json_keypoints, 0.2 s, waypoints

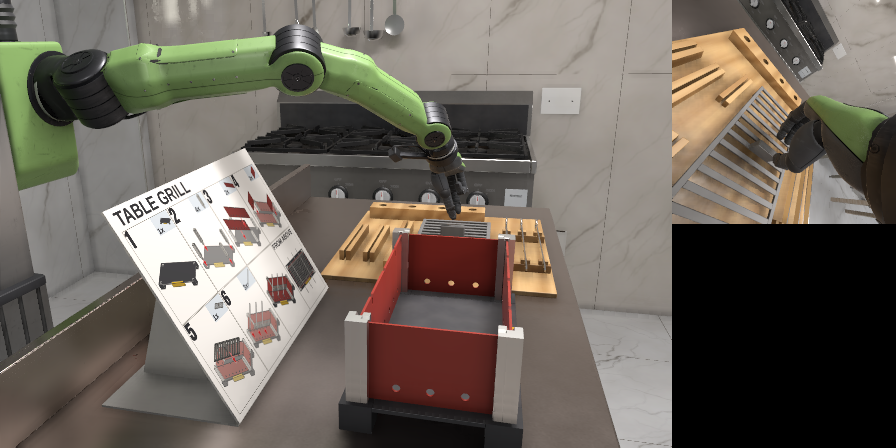R 453 -716 972, 2 -28 -96, 100 8 0, 22, tips 15 28 124, 23 65 125, 7 65 125, -10 40 66. Base. Camera -745 -878 1318, 90 32 -30, 33 -95 -2
{"arm": {"points": [450.7, -682.7, 1087.5, 432.1, -717.4, 972.2, 474.2, -714.2, 972.2], "thumb": [14.9, 28.1, 123.9], "index": [23.3, 65.3, 125.0], "middle": [6.7, 65.4, 125.0], "ring": [-10.0, 40.4, 65.9]}, "base": [0.0, 0.0, 0.000]}

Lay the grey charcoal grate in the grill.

{"arm": {"points": [451.8, -682.5, 1078.3, 433.3, -717.0, 962.9, 475.5, -713.8, 962.9], "thumb": [15.0, 28.1, 123.9], "index": [23.3, 65.4, 125.0], "middle": [6.6, 65.5, 124.9], "ring": [-9.9, 40.4, 66.0]}}
